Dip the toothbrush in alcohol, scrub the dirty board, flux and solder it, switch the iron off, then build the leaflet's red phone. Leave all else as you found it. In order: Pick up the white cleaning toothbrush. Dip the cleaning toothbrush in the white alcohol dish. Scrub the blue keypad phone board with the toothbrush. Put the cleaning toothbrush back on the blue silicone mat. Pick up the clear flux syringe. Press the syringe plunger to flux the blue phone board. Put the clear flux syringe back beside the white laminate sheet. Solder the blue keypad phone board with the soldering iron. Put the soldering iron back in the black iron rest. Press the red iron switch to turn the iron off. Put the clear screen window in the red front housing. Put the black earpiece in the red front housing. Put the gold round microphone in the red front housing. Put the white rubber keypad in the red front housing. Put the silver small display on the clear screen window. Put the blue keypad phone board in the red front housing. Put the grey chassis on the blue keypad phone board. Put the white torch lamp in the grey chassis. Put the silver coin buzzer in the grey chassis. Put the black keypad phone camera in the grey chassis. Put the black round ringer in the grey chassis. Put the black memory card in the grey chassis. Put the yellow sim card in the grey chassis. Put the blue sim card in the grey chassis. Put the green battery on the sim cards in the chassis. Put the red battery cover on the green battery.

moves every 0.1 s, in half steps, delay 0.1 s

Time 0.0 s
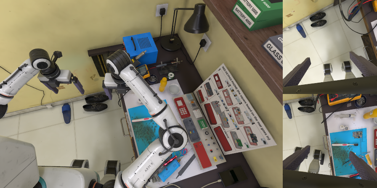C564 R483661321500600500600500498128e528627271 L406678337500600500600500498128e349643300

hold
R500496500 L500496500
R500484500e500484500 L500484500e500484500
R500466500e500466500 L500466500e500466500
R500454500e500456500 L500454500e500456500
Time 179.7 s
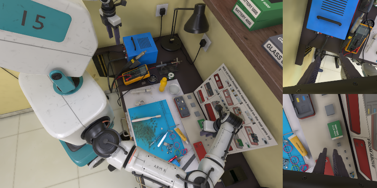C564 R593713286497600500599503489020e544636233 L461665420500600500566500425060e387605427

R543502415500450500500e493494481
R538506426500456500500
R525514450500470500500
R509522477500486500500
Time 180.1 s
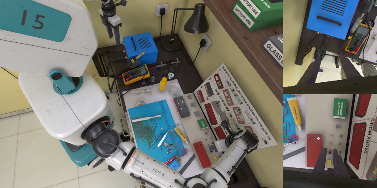C564 R602714269497600500597503523020e542635229 L461665420500600500566500425060e387605427

R504516495499496498500
hold
hold
hold
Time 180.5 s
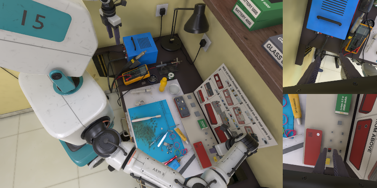C564 R602717268497600499596503527020e542636229 L461666420500600500566500425060e387605427

R498510501
R497520499
R497522499
R498520501
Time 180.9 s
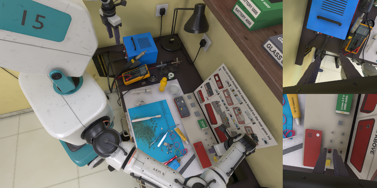C564 R602720268497600499596503527020e542637229 L461666420500600500566500425060e387605427

R500512500
hold
hold
R500500500500500500489
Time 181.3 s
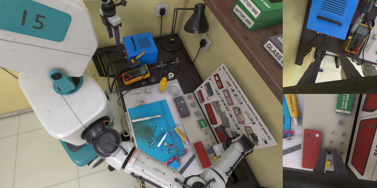C564 R602722268497600499596503527020e542637229 L461665420500600500566500425060e387605427

hold
hold
hold
hold
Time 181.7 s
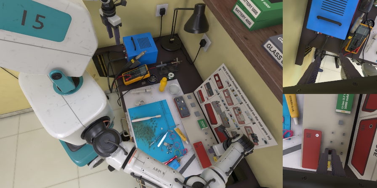C564 R602722268497600499596503527010e542637229 L461666420500600500566500425060e387605427

hold
R500486500500500500497
R498472504500500500506
R490462518
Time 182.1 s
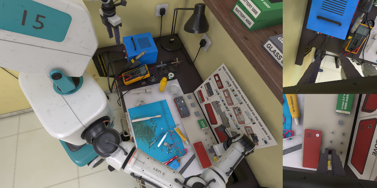C564 R602720268497600499596503527010e542637229 L461666420500600500566500425060e387605427

R480460539
R467474564
R455492581
R450500589e516494528
